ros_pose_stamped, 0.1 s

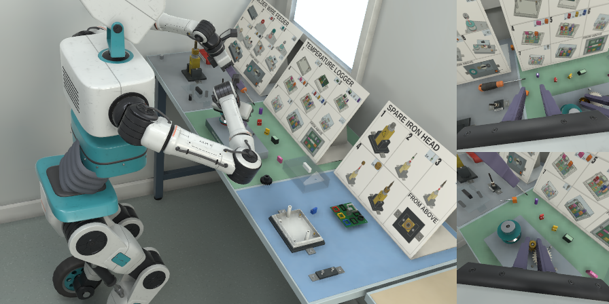R 517 -9 58, 50 36 -79, 58 -82 0, 18. L 585 146 131, 56 -10 -82, -18 -98 0, 38. Base. Camera -410 -1479 1172, 42 70 -58, 88 -46 9
right_pose: {position: {x: 0.5171, y: -0.0092, z: 0.0584}, orientation: {x: -0.900, y: -0.287, z: -0.311, w: 0.100}}
right_gripper: {position: 0.0176}
left_pose: {position: {x: 0.5847, y: 0.1461, z: 0.1306}, orientation: {x: 0.950, y: -0.084, z: 0.299, w: 0.027}}
left_gripper: {position: 0.0377}
base: {forward: 0.0000, left: 0.0000, turn_left: 0.000}

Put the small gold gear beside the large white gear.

right_pose: {position: {x: 0.5161, y: -0.0093, z: 0.0574}, orientation: {x: -0.901, y: -0.287, z: -0.311, w: 0.099}}
right_gripper: {position: 0.0276}
